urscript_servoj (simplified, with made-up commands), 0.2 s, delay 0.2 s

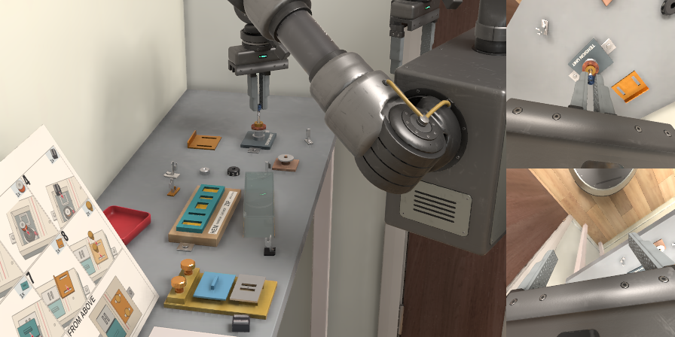R joints 164 26 -114 142 -40 49 -146, 273 -160 1051, 0 0 -100, 0 100 0, 110. L joints 122 -7 -114 77 -70 38 143, 535 -17 946, 0 0 -100, 50 87 0, 10. Torso joints 584. Base. Camera -438 1256 1562, 55 -71 -43, -79 -61 -1
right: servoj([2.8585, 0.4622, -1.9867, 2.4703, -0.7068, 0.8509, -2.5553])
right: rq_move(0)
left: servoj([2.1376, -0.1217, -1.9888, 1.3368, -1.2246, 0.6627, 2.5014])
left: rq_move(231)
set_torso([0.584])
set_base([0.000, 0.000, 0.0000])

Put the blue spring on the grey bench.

right: servoj([2.8550, 0.4578, -1.9867, 2.4699, -0.7056, 0.8469, -2.5534])
left: servoj([2.1702, -0.0105, -2.0046, 1.4394, -1.2150, 0.6545, 2.4904])
left: rq_move(254)
set_torso([0.585])
set_base([0.000, 0.000, 0.0001])
